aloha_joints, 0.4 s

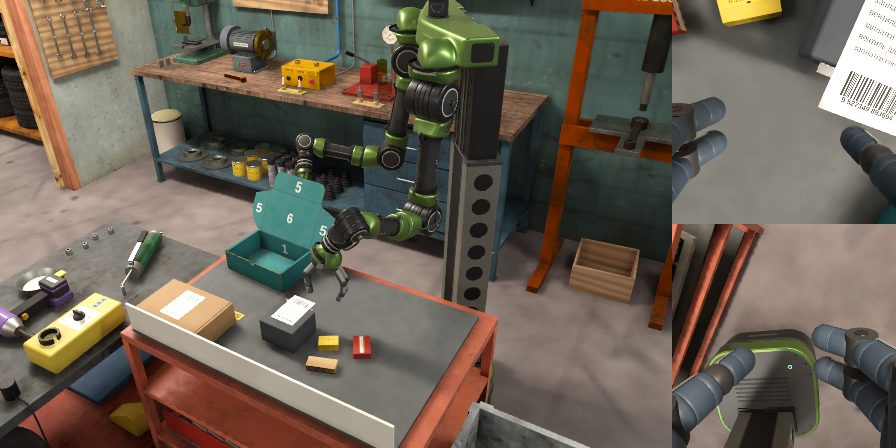R joints 13 3 98 47 -103 88, 490 -217 857, 7 10 -99, -3 -99 -10, 36, tips 0 -27 146, 12 26 146, -12 26 147. L joints 45 -1 118 34 -89 121, 421 474 946, 9 12 -99, 94 -34 4, 72, tips 0 45 145, 12 -44 147, -12 -44 147. Torso joints 674. Base. Camera 401 1793 1968, -1 -86 -52, -100 4 -4
[0.779, -0.012, 2.060, 0.595, -1.557, 2.114, 0.57, 0.000, 0.045, 0.145, 0.012, -0.044, 0.147, -0.012, -0.044, 0.147, 0.225, 0.051, 1.713, 0.824, -1.793, 1.528, 0.28, 0.000, -0.027, 0.146, 0.012, 0.026, 0.146, -0.012, 0.026, 0.147, 0.674, 0.000, 0.000, 0.000]

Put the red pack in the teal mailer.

[1.090, 0.101, 1.877, 0.647, -1.636, 2.078, 0.62, 0.000, 0.049, 0.145, 0.012, -0.047, 0.147, -0.012, -0.047, 0.147, 0.225, 0.051, 1.713, 0.823, -1.793, 1.529, 0.29, 0.000, -0.028, 0.146, 0.012, 0.026, 0.146, -0.012, 0.026, 0.147, 0.674, 0.000, 0.000, 0.000]
